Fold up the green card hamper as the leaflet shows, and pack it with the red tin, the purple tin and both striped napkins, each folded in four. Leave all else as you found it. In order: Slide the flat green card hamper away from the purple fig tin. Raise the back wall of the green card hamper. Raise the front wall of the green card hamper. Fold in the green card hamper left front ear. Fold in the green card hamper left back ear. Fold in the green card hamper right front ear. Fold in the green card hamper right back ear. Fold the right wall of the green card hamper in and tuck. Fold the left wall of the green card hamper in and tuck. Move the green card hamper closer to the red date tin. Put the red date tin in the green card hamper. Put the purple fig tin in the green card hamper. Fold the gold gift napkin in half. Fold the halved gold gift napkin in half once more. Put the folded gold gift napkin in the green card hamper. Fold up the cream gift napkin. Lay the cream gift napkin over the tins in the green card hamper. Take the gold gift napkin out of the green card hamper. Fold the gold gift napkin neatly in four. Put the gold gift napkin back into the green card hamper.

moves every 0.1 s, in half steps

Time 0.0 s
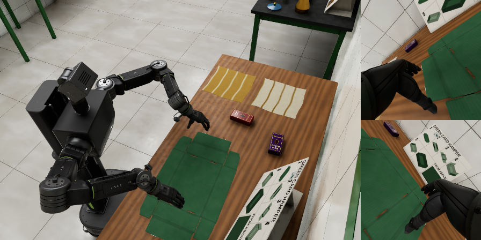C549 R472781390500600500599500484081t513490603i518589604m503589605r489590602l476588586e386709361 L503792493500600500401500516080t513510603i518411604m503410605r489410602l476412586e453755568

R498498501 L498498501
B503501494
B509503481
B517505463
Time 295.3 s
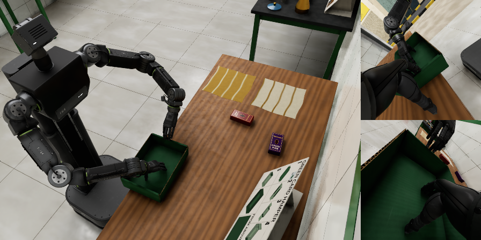C549 R447813441501600499573500568081t513490603i518590604m503590605r490590602l476588585e360756408 L466794493502600501541498591080t512511603i518411604m504410604r489410602l476412586e435743572

hold
Lm500500503
hold
hold
Li499501500
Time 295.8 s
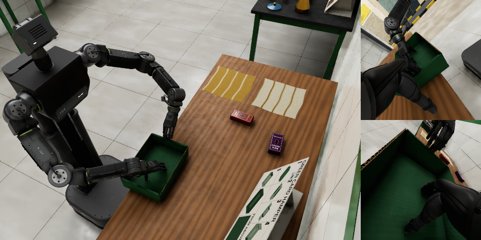C549 R447813441501600499573500568081t513490603i518590604m503590605r490590602l476588585e361756408 L466795493502600500541499591080t512511603i518410604m504410605r489410602l476412586e435744572

hold
Lm500501503
hold
Rm502492502
hold
Li500498499
hold
Rm501492503
hold
Li500497499m500500501
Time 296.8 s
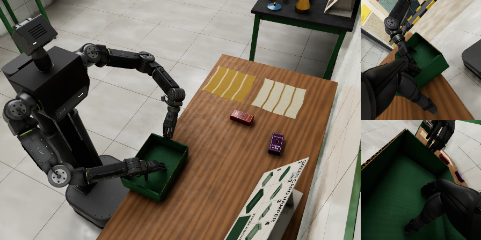C549 R447812441501600499573500568081t513490603i518590604m503590606r490590602l476588585e360756408 L466795493502600500541500591080t512511603i517412605m503411606r489410602l476412586e435744572

Rm502492502
hold
Lm500500502
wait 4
Li501500500
hold
Li500501500
Rm501492501 Lm500501502
hold
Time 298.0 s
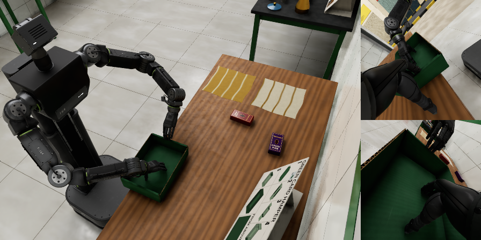C549 R447813441501600499573500568081t513490603i518590604m503590605r490590602l476588585e360756408 L466795493502600500541499591080t512511603i518412604m503410605r489410602l476412586e435744572

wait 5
Lm500501503
hold
Rm502492502 Li500498499
hold
Lm500501502
Li500497498
Li500496498
Lm500501501
Li501496498
R495512498
Rm501492503 Li501496498
Li500496497m500501502
Li500495497
hold
hold
hold
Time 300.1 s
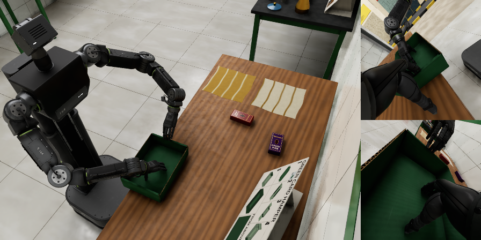C549 R447812441501600499573500568081t513490603i518590604m503590605r490590602l476588585e360756408 L466795493502600500541499591080t512511603i518409603m503410605r489410602l476412586e435744572

hold
hold
Rm502491501 Li500497498
hold
Li500497498
Li500497498
Li500497498m500502503
Li500498498
hold
Li500499499
Li501500500
Li501500500
Li500500499
Lm500502502
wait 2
Li500499499
hold
R495510498
R495500498m501490502 L499514503
R495486498 L499506503
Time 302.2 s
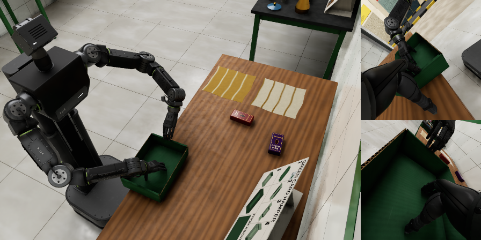C549 R447813441501600499573500568081t513490603i518590604m503590605r490590602l476588585e360756408 L466795493501600500541499591080t512511603i518411604m504410605r489410602l476412586e435744572

R496466500e506482483 L499498503
R497446499 L498490501i500498499
R496428495499498503500m500505499 L496484495i500497498
R494420490501494502500m499508498 L496480489504498499500i500497499m499501500
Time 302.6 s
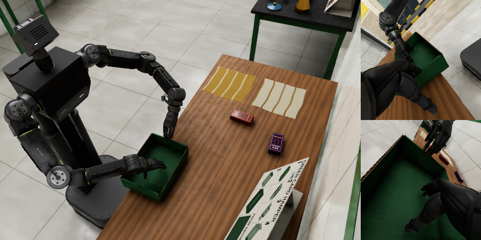C549 R447806441499600498573502568081t513490603i518590604m504582607r490590602l476588585e360753405 L466794493501600503541497591080t512511603i518413605m504411607r489410602l476412586e435743572

R491416482500490500500m499508498 L496482478502496499500i500498499
R487420473502486499500m499504499 L496490472498496501500m500499499
R480430460502484499500 L495498465498494501500m500498499
R474444448502482499500 L495504465496494501500
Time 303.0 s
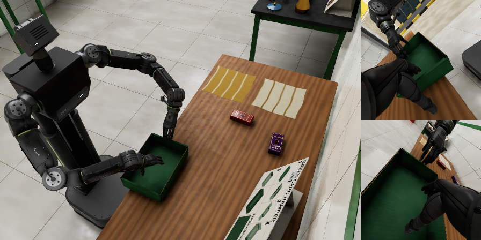C549 R445793437499600498569502573081t513490603i518590604m503589605r490590602l476588585e360749400 L466792489501600503539497592080t512511603i518414605m503411606r489410602l476412586e436743570

R467464436502480499500 L495506464496494501500i500497499
R461482427502480499500 L495510465496496501500
R458494424502480499500 L497516469496496501500
R459504426502482499500 L496522474
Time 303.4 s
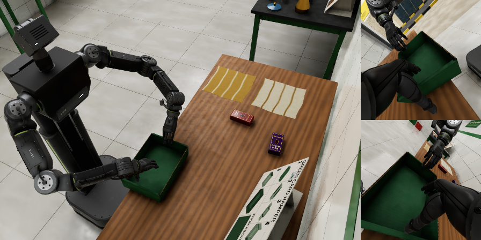C549 R440789426500600499560501580081t513490603i518590604m503589605r490590602l476588585e355746394 L466793484500600501537499593080t512511603i518412605m503410606r489410602l476412586e437745566

R464520435502484499500 L497528482
R470538445502488499500 L499532487499498498500
R479552461500492500500 L499532492499496498500
R484558476 L499530492
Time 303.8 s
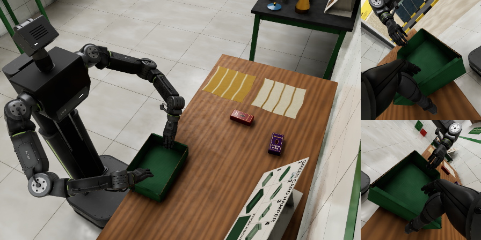C549 R435793417501600500554499584081t513490603i518590604m503589605r490590602l476588585e351746392 L466798481500600500535500594080t512511603i518412605m503410606r489410602l476412586e436748563

R489554487498496501500 L498528494
R493546492 L500524494
R496532495500498500500
R497518497
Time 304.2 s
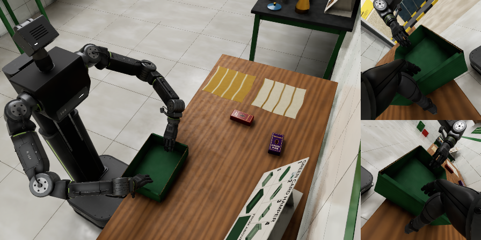C549 R434801415500600500553500585081t513490603i518590604m503589605r490590602l476588585e350749394 L466802480500600500535500594080t512511603i518412605m503410606r489410602l476412586e435749562

L498502501
hold
hold
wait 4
R501500502
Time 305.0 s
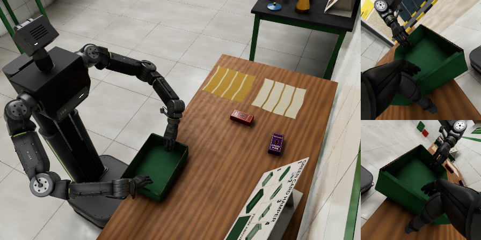C549 R434802415500600500553500585081t513490603i518590604m503589605r490590602l476588585e350749394 L466802480500600500535500594080t512511603i518412605m503410606r489410602l476412586e435750562

hold
hold
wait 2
Rt500510501i500490501m500494500r500495500l500496502 Lt500495502i500505501m500505500r500505500l500503502
Li500505501
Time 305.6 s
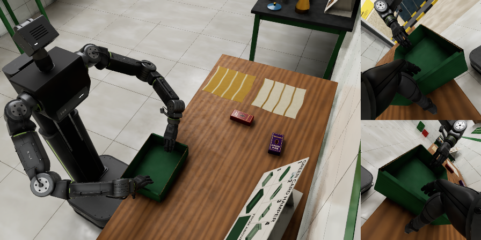C549 R434802415500600500553500585081t513492604i518587605m503588605r490588602l476587586e351749395 L466802480500600500535500594080t512510603i517414605m503411606r489412602l476413586e435750562

Rt500509501i500492501m500494500 Li500504500l500503502
Rt500507500i500494500m500494500r500496500 Lt500494501i500499499m500504500r500504500l500504502
Rt500507500i500494500m500494500r500496500 Lt500495500m500504499r500504500l500504502
Rt500506500i500495500m500494500r500496500l500495502 Lt500496500m500504500r500504500
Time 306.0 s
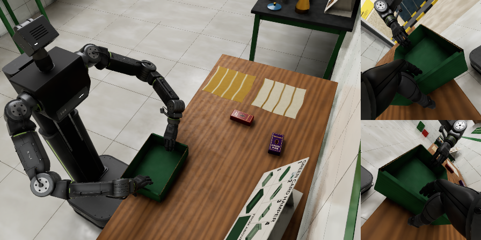C549 R434802415500600500553500585062t513503604i518576605m503579605r490582602l476584587e351749395 L466802480500600500535500594071t512502605i517421607m503417605r489418602l477418589e435750562

Rt500507500i500494500m500495500r500496500l501491504 Lt500497499i500497498m500505500r500504500l500503501
Rt500506500i500494500m500495500r500496500l501486504 Lt500496500i500497498m500505500r500504500l500504502
Rt500505500i500494500m500495500r500496500l500488502 Lt500496500i500492498m500505500r500504500
Rt500505500i500495500m500495500r500496500l500493501 Lt500495500m500505500r500504500l500506502
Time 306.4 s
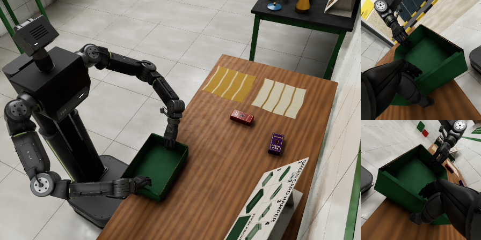C549 R434802415500600500553500585048t513510604i518569605m503573605r490577602l477570592e351749395 L466802480500600500535500594064t513498605i517420607m503423605r489423602l477422591e435750562

Ri500495500m500495500r500496500l500495500 Lt500496500m500505500r500505500l500506501
Rt500503500i500495500m500495500r500496500l500495500 Lt500496500m500505500r500505500l500505501
Rt500503500i500495500m500495500r500496500 Lt500496500m500505500r500505500l500504500
Rt500503500i500495500m500495500r500495500l500496500 Lt500496500m500505500r500505500l500504500
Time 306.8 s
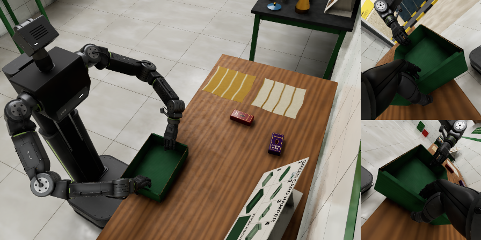C549 R434802415500600500553500585038t513514604i518563605m503567605r490572602l477564592e351749395 L466802480500600500535500594059t513493605i517413605m503429605r489429602l477429592e435750562

Rt500503500i500496500m500495500r500495500l500495500 Lt500496500m500505500r500505500l500504500
Rt500503500i500496500m500495500r500495500l500495500 Lt500496500m500505500r500505500l500504500
Rt500503500i500496500m500496500r500495500l500495500 Lt500496500m500505500r500505500l500504500
Rt500503500i500496500m500496500r500495500l500495500 Lt500496500m500505500r500505500l500504500
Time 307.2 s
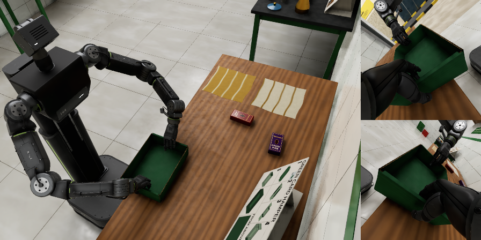C549 R434802415500600500553500585029t513518604i518557605m503561605r490566602l477558592e351749395 L466802480500600500535500594051t513489605i517413605m503436605r489435602l477434592e435750562

Rt500504500i500496500m500496500r500495500l500495500 Lt500496500m500505500r500505500l500504500
Rt500504500i500496500m500496500r500495500l500495500 Lt500496500m500505500r500505500l500504500
Rt500504500i500496500m500496500r500495500l500495500 Lt500497500m500505500r500506500l500504500
Rt500504500i500495500m500496500r500494500l500495500 Lt500496500m500505500r500506500l500504500
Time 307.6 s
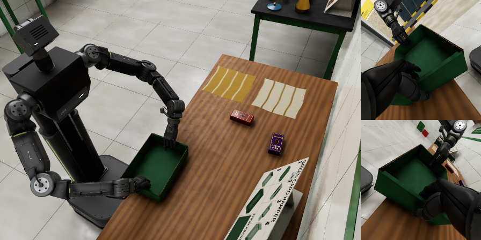C549 R434802415500600500553500585019t513522604i518552605m503556605r490560602l476552592e351749395 L466802480500600500535500594044t513484605i517413605m503442605r489441602l477439592e435750562

Rt500504500i500495500m500496500r500494500l501500500 Lt500496500m500505500r500506500l500505500
Rt500504500i500495500m500496500r500494500 Lt500496500m500505500r500506500l500505500
Rt500504500i500495500m500496500r500494500l500502500 Lt500496500m500505500r500506500l500505500
Rt500504500i500495500m500495500r500494500 Lt500496500m500505500r500501500l500506500
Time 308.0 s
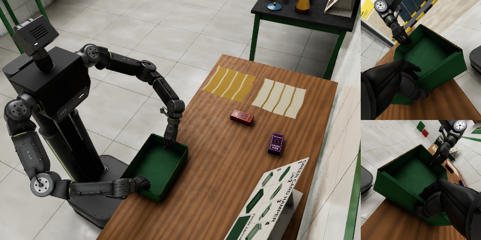C549 R434802415500600500553500585010t513527604i518547606m503551605r490552603l477552592e351749395 L466802480500600500535500594036t513480605i517413605m503448605r489448603l477445592e435750562

Rt500505500i500499500m500495500r500494500 Lt500496500m500505500l500506500
Rt500499500i500500499m500495500r500494500 Lt500496500m500501500l500506500
Rt500505498i500495498m500500499r500498499l500499500 Lt500496500m500500499l500500499
Rt501512496i499491497m500498498r500496498 Lt500495500
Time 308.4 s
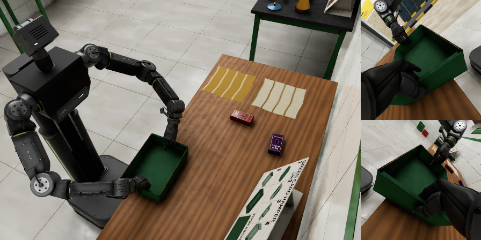C549 R434802415500600500553500585008t513527605i518547606m503548606r490549603l477552592e351749395 L466802480500600500535500594031t513475605i517413605m503450606r489448603l477449592e435750562

Rt502519493i499488496m500497497r500496498l500498500 Lt500496500
Rt502519493m500496498 Lt500495500
Lt500495500
Rl500498500 Lt500498500r500498500l500497501
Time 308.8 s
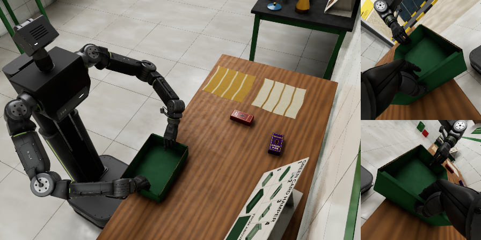C549 R434802415500600500553500585005t513529604i518545606m503548604r489549603l477551592e351749395 L466802480500600500535500594027t513471605i517413605m503449605r489447603l477447591e435750562

Lt500494498i500503501m500503499r500489499l500488500
Lt501488495i500507502m500505498
Lt502484493i500510502m500506497
Lm501507497
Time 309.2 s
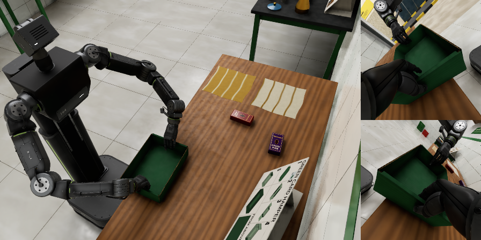C549 R434802415500600500553500585005t513528604i518545606m503547604r489548603l476549592e351749395 L466802480500600500535500594020t513467604i517420607m503448605r489437602l477436592e435750562

Lt502487495r500502500
Lm501508497r500502500
hold
Ll500501500
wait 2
R498492501 L497490499
R496484501 L497484499
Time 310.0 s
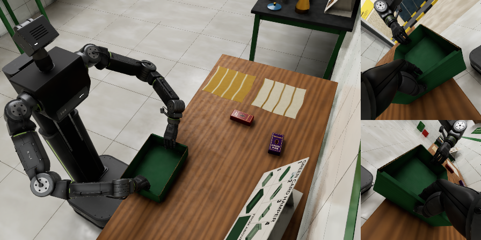C549 R434802415500600500553500585005t512528604i518545606m503547604r489548603l476549592e351749394 L466802480500600500535500594018t513467604i517424607m504448605r489438602l477436591e435750562

R498476501m500498499r501496498l500498499 L497478499m500509497
R498476501 L497476499
R498482501
L498488501
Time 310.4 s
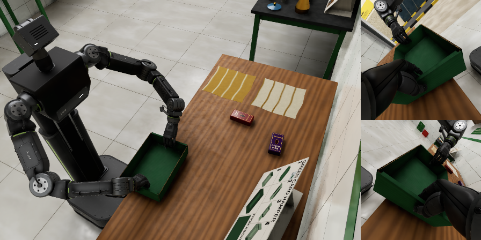C549 R434799415500600500552500585005t512528604i518545606m503547604r490548602l476549592e351748394 L466799480501600500535500594018t513467604i517424607m504449606r489438602l477436591e436749562

Li500501500
hold
hold
hold
B501506500
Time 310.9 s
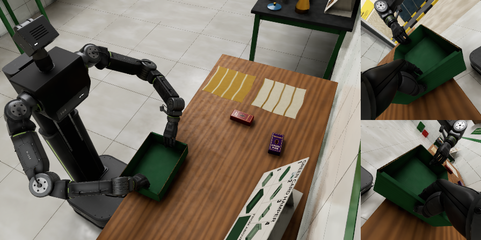C549 R434799415500600500552500585005t512528604i518545606m503547604r490548602l476549592e350748393 L466799480500600500535500594018t513467604i517425607m504449606r489438602l477436591e436748563

B504517500
B507529499
B510540499
B512549500
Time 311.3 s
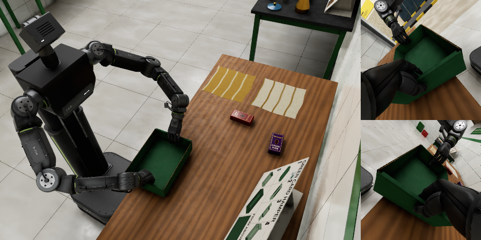C549 R441799422500600500553500585005t512528604i518545606m503547604r490548602l476549592e358748402 L473798487501600500535500594018t513467604i517425607m504449606r489438602l477436591e444748570

B513556500
B514560499
B515563499
B515563499
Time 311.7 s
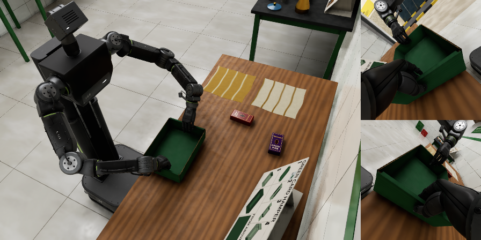C549 R459799441500600500553500585005t512528604i518545606m503547604r490548602l476549592e376748420 L492799506500600500535500594018t513467604i517425607m504449606r489438602l477436591e462748589

B514560499
Lt502488495m500510495r500501500 B512554499
B511547499
B509537499
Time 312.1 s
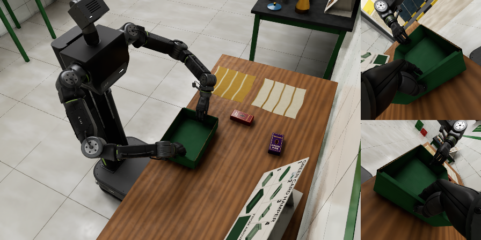C549 R476799458500600500553500585005t512528604i518545606m503547604r490548602l476549592e392748437 L509799523500600500535500594018t513467604i517425607m504449605r489439602l477436591e479748606

B506526500
B503514500
hold
hold
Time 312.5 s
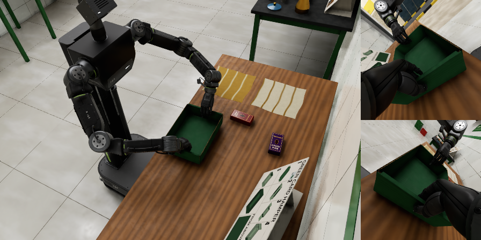C549 R481799463500600500553500585005t512528604i518545606m503547604r490548602l476549592e397748442 L514799528500600500535500593018t513467604i517425607m504449605r489439602l477436591e484748611

Rt503519493m501499500r500497499l501499500
hold
hold
hold
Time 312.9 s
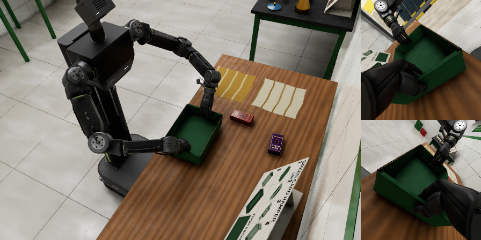C549 R481799463500600500553500585006t513528604i518545606m504548605r489548602l477549592e397748442 L513799528500600500535500593018t513467604i517425607m504449605r489439602l477436591e484748611

hold
hold
R497506499 L497506499
R498516501 L498516501
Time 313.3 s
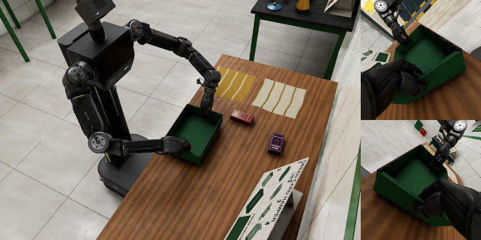C549 R481799463500600500553500585006t513528604i518545606m504548605r489548602l477549592e397748442 L513799528500600500535500593018t513467604i517425607m504449605r489439602l477436591e484748611

R498520501 L498522501
R498520501 L498520501
R498514501 L498512501
hold
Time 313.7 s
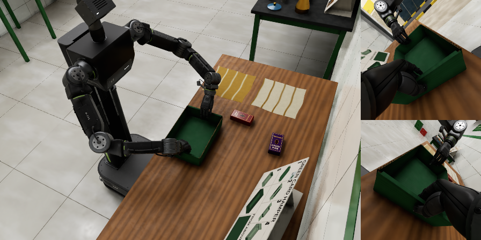C549 R481802463500600500553500585006t513528604i518545606m504548605r489548602l477549592e397749443 L513802528500600500536500593018t513467604i517425607m504449605r489439602l477436591e483750610

hold
Rt503519493r501496498l499499500 L498500501
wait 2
Rt502515495i499492497r500498499 Lt502491497m500507497r500499500
Rt501505499i500497499m500499500r500499500 Lt501497499m500503499
Rt500499500i500501500m500501500r500501500l500501500 Lt500501500m500499500l500499500
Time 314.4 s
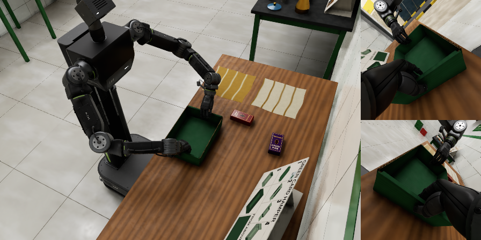C549 R481802463500600500553500585007t513527605i519545606m504548605r490548602l476549592e398749443 L513803528500600500535500594019t513468604i517425607m504448605r489439602l477436591e483750610

Rt500499500i500501500m500502500r500501500l500502500 Lt500501500i500498500m500499500r500499500l500498500
Rt500498500i500502500m500503500r500502500l500502500 Lt500502500i500497500m500498500r500498500l500497500
Rt500498500i500502500m500503500r500503500l500503500 Lt500502500i500497500m500498500r500497500l500497500
Rt500495499i500507499m500506500r500506500l500507500 Lt500508500i500495499m500493500r500494500l500495500
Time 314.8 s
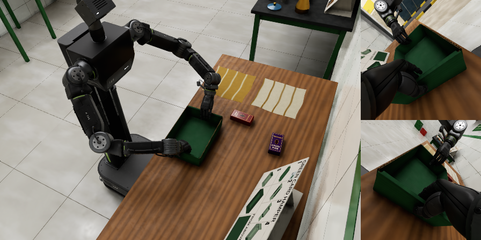C549 R481803463500600500553500585012t513525605i519548606m504551605r490551602l476552592e398749443 L513803528500600500535500594025t513471604i517421607m504445605r489436602l477433592e483750610

Rt500491499i500514499m500511500r500509500l500510500 Lt500520501i500493499m500483500r500489500l500493500
Rt500486500i499518500m500515501r500513500l500512500 Lt500526501i500493498m500482500r500485500l500490499
Rt500484500i499519500m500517500r500515500l499517500 Lt500526500i500494498m500479500r500486500l500489497
Rt500483500i499518500m500518500r500518500l500515499 Lt500518500m500484500r500489500l500492497
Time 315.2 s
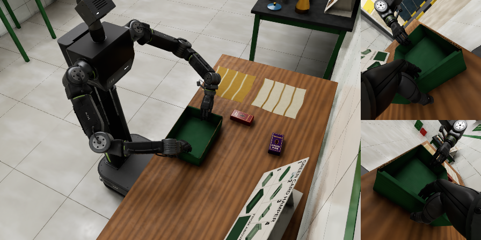C549 R481803463500600500553500585047t513509604i518569605m504569605r490567603l476571593e397749443 L513803528500600500535500594067t513499605i517415606m504422606r489419602l477420590e483750610

Rt500482500i500517500m500518500r500517500l501513497 Ll500495498
Ri500512500r500514499l501509496
Rt500494500 Li501496499
Ri500502500l499506497 Lt500501500
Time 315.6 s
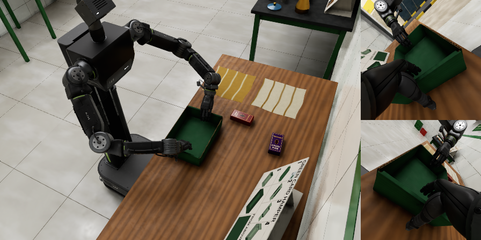C549 R481803463500600500553500585077t512494605i518584605m504584606r490583602l477579590e397749443 L513803528500600500535500594078t513505605i518413605m504416606r489415602l477416588e483750610

hold
R498496501 L498496501
R498488501 L498488501
R498478501 L498478501
